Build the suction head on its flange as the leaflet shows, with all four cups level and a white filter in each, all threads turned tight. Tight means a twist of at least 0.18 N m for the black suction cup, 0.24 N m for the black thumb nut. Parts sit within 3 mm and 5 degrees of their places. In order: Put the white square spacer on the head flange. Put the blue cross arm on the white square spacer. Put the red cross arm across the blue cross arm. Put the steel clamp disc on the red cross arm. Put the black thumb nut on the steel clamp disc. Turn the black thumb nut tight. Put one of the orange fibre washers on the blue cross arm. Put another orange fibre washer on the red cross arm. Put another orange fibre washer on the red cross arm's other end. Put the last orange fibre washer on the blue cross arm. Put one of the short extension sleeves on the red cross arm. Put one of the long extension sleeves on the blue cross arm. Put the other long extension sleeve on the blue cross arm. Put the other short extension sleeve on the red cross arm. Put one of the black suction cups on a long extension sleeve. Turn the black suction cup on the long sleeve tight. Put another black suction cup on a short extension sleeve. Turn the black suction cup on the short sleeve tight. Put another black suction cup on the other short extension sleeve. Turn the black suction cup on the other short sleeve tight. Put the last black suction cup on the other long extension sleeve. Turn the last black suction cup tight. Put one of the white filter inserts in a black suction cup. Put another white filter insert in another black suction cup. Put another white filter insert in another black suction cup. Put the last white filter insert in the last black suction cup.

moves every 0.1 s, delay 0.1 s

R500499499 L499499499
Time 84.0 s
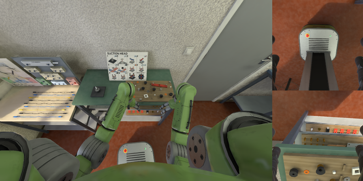C555 R568663319500600500400500491126t518426647i518574647m482574647r482426647e550627249 L489663321500600500600500509126t518574647i518426647m482426647r482574647e457617253 E495555

Rt500506500i500494500m500494500r500506500 L490500503500497500500
Rt500512500i500489500m500489500r500511500 L474500509500491500500
R499500500t500511500i500489500m500489500r500511500 L463499512500487500500
Rt500509499i500490499m500490499r500510499 L459499512500486500500
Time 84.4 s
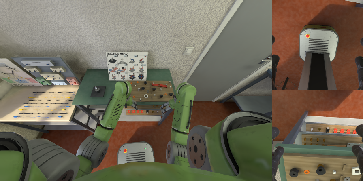C555 R568663319500600500400500491113t518435647i518565647m482565647r482435647e550627249 L482663324500600500599500517126t518574647i518426647m482426647r482574647e456617253 E495555

Rt500506500i500489500m500489500r500511500 L458500510500486500500
R500499500t500505500i500489500m500489500r500511500 L457500509501486501500
Rt500505500i500488500m500488500r500512500 L458499506501486501500
Rt500507500i500489500m500489500r500511500 L458499503500487501500
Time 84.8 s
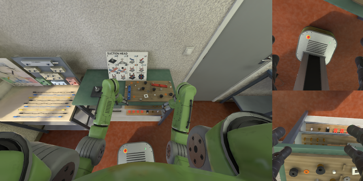C555 R568663320500600500400500491092t518444647i518552647m482552647r482448647e550627249 L465663328501600500593499536126t518574647i518426647m482426647r482574647e454617254 E495555

R500500499t500508500i500489500m500489500r500511500 L458500501500486501500
R500500500t500508500i500488500m500488500r500512500 L458500500500486501500
Rt500509500i500488500m500488500r500512500 L468500499500490501500
Rt500509500i500489500m500489500r500511500 L484499499
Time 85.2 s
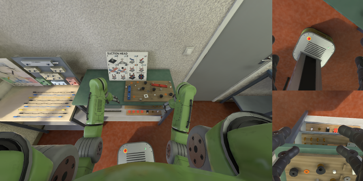C555 R568663320500600500400500491068t518454647i518538647m482538647r482462647e550627250 L448663329500600500584500554126t518574647i518426647m482426647r482574647e451617254 E495555

Rt500509500i500495500m500495500r500505500 L497499499500499501500
R501499499t500511500i500496500m500496500r500504500
Rt500504500i500493499m500493499r500507499
Ri500499500m500499500r500501500
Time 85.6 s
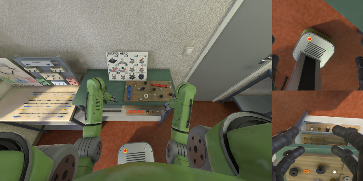C555 R568663320500600500400500491048t518466647i518530647m482530647r482470647e550627250 L446663329500600500583500556126t518574647i518426647m482426647r482574647e451617254 E495555

Rt500504500
Rt500511498i500488497m500488497r500512497 L499500499 B502503504
Rt500520494i500473490m500473490r500527490 B508512515
Rt500502500i500501500m500501500r500499500 B515524529
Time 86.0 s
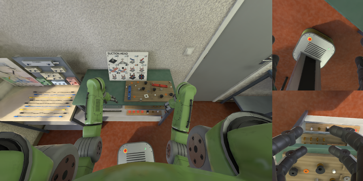C555 R568663320500600500400500491032t518474646i518522645m482522645r482478645e550627250 L445663329499600500583501556126t518574647i518426647m482426647r482574647e450617254 E495555

R495499501t500494502i500513503m500513503r500487503 L496501501500500499500 B521536543
B526546554
Rt500496501 B530553562
B532556566
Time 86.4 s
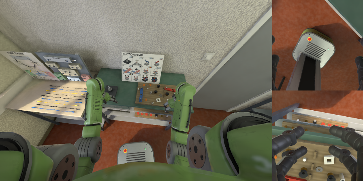C555 R567663320500600500400500491039t518472646i518527646m482527646r482473646e552627247 L444663329500600500583500555126t518574647i518426647m482426647r482574647e452617254 E495555

B531555566
B529552562
B526546555
B521537545
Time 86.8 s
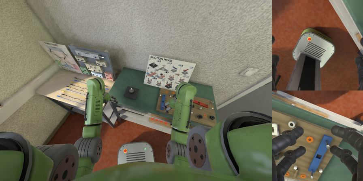C555 R569663319500600499400500491041t518471647i518529646m482529646r482471646e554627246 L446663328500600500583500556126t518574647i518426647m482426647r482574647e455617252 E495555

B515525531
B508512516
hold
hold
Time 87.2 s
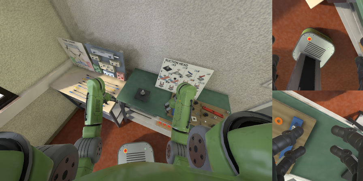C555 R570663319501600500400501491041t518471647i518529646m482529646r482471646e553627249 L447663328501600500583499555126t518574647i518426647m482426647r482574647e454617252 E495555

hold
hold
hold
hold
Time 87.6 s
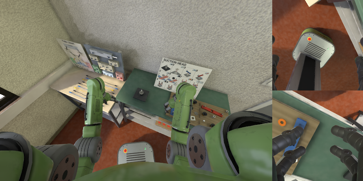C555 R568663320500600500400500491041t518471647i518529646m482529646r482471646e549627250 L445663329500600500583500556126t518574647i518426647m482426647r482574647e449617254 E495555

hold
hold
hold
hold
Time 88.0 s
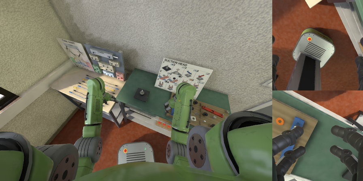C555 R568663320500600500400500491041t518471647i518529646m482529646r482471646e551627250 L446663329500600500583500555126t518574647i518426647m482426647r482574647e451617254 E495555

E496500
E476497
E445494
E415490
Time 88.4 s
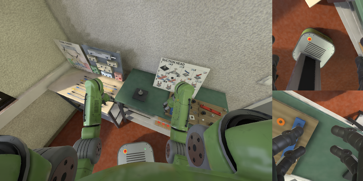C555 R564663323500600500401500487041t518471647i518529646m482529646r482471646e549627252 L441663326500600500581500559126t518574647i518426647m482426647r482574647e450617252 E493555

E399488
E404489
E431492
hold
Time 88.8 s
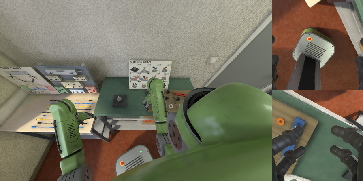C552 R525664339500600500413500450041t518471647i518529646m482529646r482471646e539628268 L410664296500600500552500585126t518574647i518426647m482426647r482574647e447618230 E470552

hold
hold
hold
hold
hold
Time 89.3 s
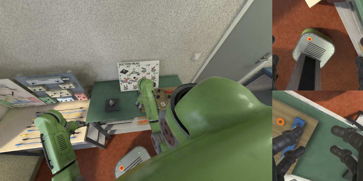C552 R516664341500600500418500442041t518471647i518529646m482529646r482471646e535628271 L405664287500600500544500590126t518574647i518426647m482426647r482574647e447618225 E465552

R508498504500494500500
R517496509500486500500
R528494515500476500500
R537494518501468500500
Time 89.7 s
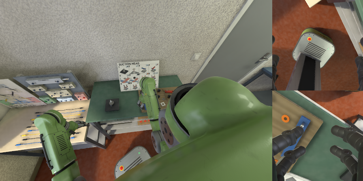C552 R520663343500600500427500432041t518471647i518529646m482529646r482471646e535627272 L405664287500600500544500590126t518574647i518426647m482426647r482574647e447618225 E465552

R544494519501463500500
R547493518501462500500
R547493517501461499500
R547493517501461499500
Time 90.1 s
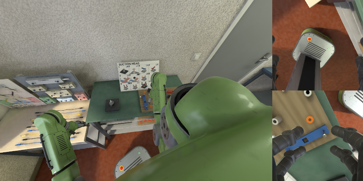C552 R538661351499600500470499404041t518471647i518529646m482529646r482471646e535621277 L405664287500600500544500590126t518574647i518426647m482426647r482574647e447618224 E465552

R545494518501462499500e508491522
R542494518501464499500e510495524
R535496515501471499500e509497520
R525497510501480499500e507498514
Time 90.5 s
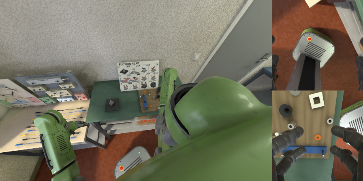C552 R555659359499600500523500403041t518471647i518529646m482529646r482471646e539616286 L405664287500600500544500590126t518574647i518426647m482426647r482574647e447618225 E465552

R512499504501489499500
R504498500
hold
hold
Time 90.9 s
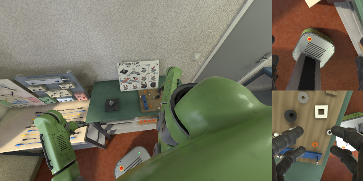C552 R560659361500600500536500407041t518471647i518529646m482529646r482471646e540616289 L405664287500600500544500590126t518574647i518426647m482426647r482574647e447618224 E465552

hold
hold
hold
hold
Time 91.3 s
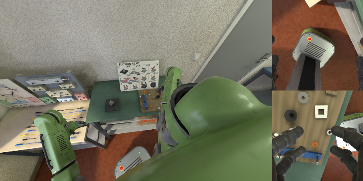C552 R560658361500600500536500407041t518471647i518529646m482529646r482471646e541616289 L405664287500600500544500590126t518574647i518426647m482426647r482574647e447618224 E465552

hold
R500501498 L500502499
R500508498e500508501 L500508499e500508500
R500517499e500517501 L500517499e500517500
R499524499e500523501 L500524499e500524500
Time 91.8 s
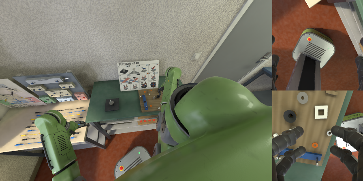C552 R560659361500600500536500407041t518471647i518529646m482529646r482471646e540615289 L405665287500600500544500590126t518574647i518426647m482426647r482574647e447617225 E465552

R499527499e500526500 L500527499e500526500
R500526499e500525500 L500526499e500525499
R501522499e500523501 L500523499e500523500
R500516498500500500500e500519501 L500517498e500520500
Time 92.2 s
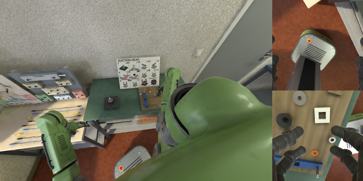C552 R560660361500600500536500407041t518471647i518529646m482529646r482471646e540616289 L405666287500600500544500590126t518574647i518426647m482426647r482574647e447618224 E465552

R500509498e500512501 Le500513501
R500502499 L500501499
hold
hold
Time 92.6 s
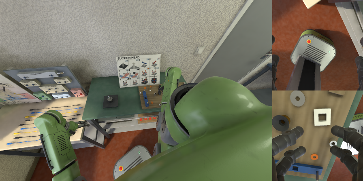C552 R560659361500600500536500407041t518471647i518529646m482529646r482471646e540616289 L405664287500600500544500590126t518574647i518426647m482426647r482574647e447619224 E465552

hold
R504506495 L500500499
R507513491
R506516492
R503514496
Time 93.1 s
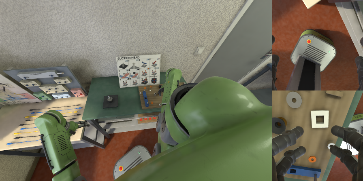C552 R561662359500600500536500407041t518471647i518529646m482529646r482471646e541618288 L405665287500600500544500590126t518574647i518426647m482426647r482574647e447619224 E465552

R500514499
R499514499500499500500
R500515499
R500514499
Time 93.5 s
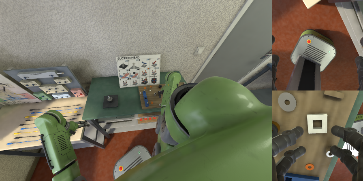C552 R562668359500600500536500407041t518471647i518529646m482529646r482471646e540621287 L405665287500600500544500590126t518574647i518426647m482426647r482574647e447619225 E465552

R501510499
R500506499
R500503499
hold
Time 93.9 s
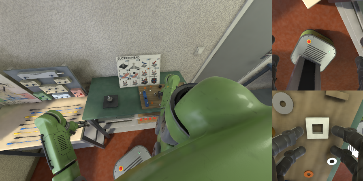C552 R562673359500600500537500407041t518471647i518529646m482529646r482471646e540623286 L405665287500600500544500590126t518574647i518426647m482426647r482574647e447619224 E465552

hold
hold
R500500499
R500502499
R500503499
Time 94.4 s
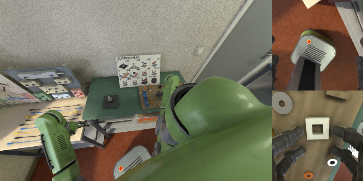C552 R562674359500600500537500407041t518471647i518529646m482529646r482471646e540624286 L405665287500600500544500590126t518574647i518426647m482426647r482574647e447619225 E465552

R501504499
R501504499
R500499499
hold
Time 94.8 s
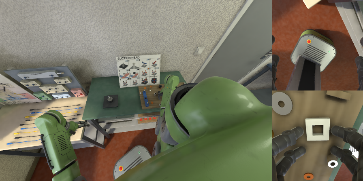C552 R562674359500600500537500407041t518471647i518529646m482529646r482471646e541624287 L405665287500600500544500590126t518574647i518426647m482426647r482574647e447619225 E465552

hold
hold
hold
hold
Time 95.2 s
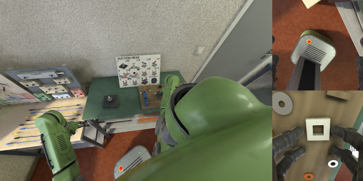C552 R562674359500600500537500407042t518471647i518529646m482529646r482471646e540624286 L405665287500600500544500590126t518574647i518426647m482426647r482574647e447619224 E465552

R500500498
R501501498t500503500i500498500m500498500r500502500
Rt500505500i500496500m500496500r500504500
Rt500505500i500496500m500496500
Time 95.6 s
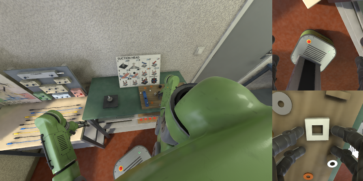C552 R562674359500600500537500407039t518473647i518528646m482528646r482471646e540624286 L405665287500600500544500590126t518574647i518426647m482426647r482574647e447619225 E465552

Rt500505500i500496500m500496500r500504500
Rt500505500i500496500m500496500r500504500
Rt500500499i500501500m500496500r500504500
Rt500499499m500496500r500504500
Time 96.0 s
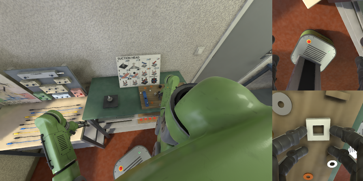C552 R562674359500600500537500407033t518477647i518526647m482523646r482476646e540624286 L405665287500600500544500590126t518574647i518426647m482426647r482574647e447619225 E465552

Rt500499500m500496500r500504500
Rm500496500r500504500
Rt500499500m500496500r500504500
Rm500496500r500504500
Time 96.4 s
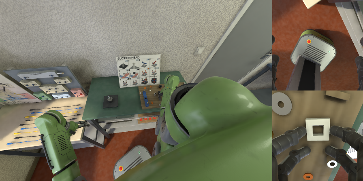C552 R562674359500600500537500407035t518475647i518527646m482519646r482481646e540624286 L405665287500600500544500590126t518574647i518426647m482426647r482574647e447619225 E465552

Rm500496500r500504500
Rm500496500r500504500
Rm500496500r500504500
Rm500496500r500504500
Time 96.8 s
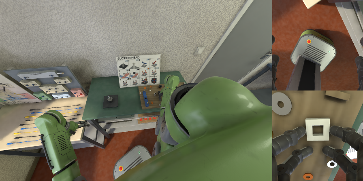C552 R562674359500600500537500407036t518475646i518527646m482515646r482485646e540624286 L405665287500600500544500590126t518574647i518426647m482426647r482574647e447619225 E465552

Rm500496500r500504500
Rm500496500r500504500
Rm500496500r500504500
Rm500496500r500504500
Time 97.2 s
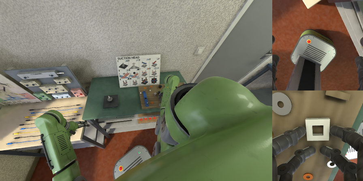C552 R562674359500600500537500407036t518475646i518527646m482510646r482489646e540624286 L405665287500600500544500590126t518574647i518426647m482426647r482574647e447619225 E465552

Rm500496500r500504500
Rm500496500r500504500
Rm500496500r500504500
Rt500504499i500495499m500495498r500505498
Rt500508498i500488497m500490495r500510495
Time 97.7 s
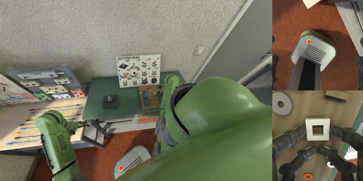C552 R562674359500600500537500407036t518475646i518527646m482507647r482493647e540624286 L405665287500600500544500590126t518574647i518426647m482426647r482574647e447619225 E465552

Rt500511497i500484496m500486493r500514493
hold
Rm500486493r500514493
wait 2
R498492499
R494484499500501500500
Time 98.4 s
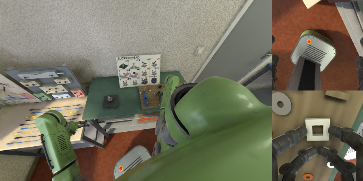C552 R562674359500600500537500407031t518477646i518524646m482505646r482494646e540624286 L405665287500600500544500590126t518574647i518426647m482426647r482574647e447619225 E465552

R481478499
R467478499500502500500
R456480499500503500500
R450484499500503500500
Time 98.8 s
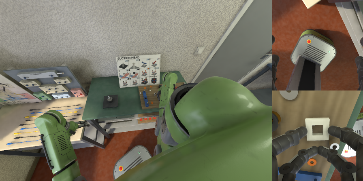C552 R554667359500600500535500406030t518477646i518524646m482505646r482494646e538621285 L405665287500600500544500590126t518574647i518426647m482426647r482574647e447619224 E465552

R448488499500503501500
R447489500500503501500
R447491500500503501500
R447491500500503501500
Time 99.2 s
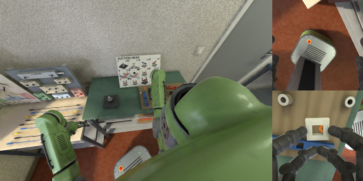C552 R534661359501600500531500405030t518477646i518524646m482505646r482494646e535620285 L405665287500600500544500590126t518574647i518426647m482426647r482574647e447619225 E465552

R447492500500503501500
R446492500500503501500e488494512
R446492500500503501500e486492512
R446491499500503501500e484493514
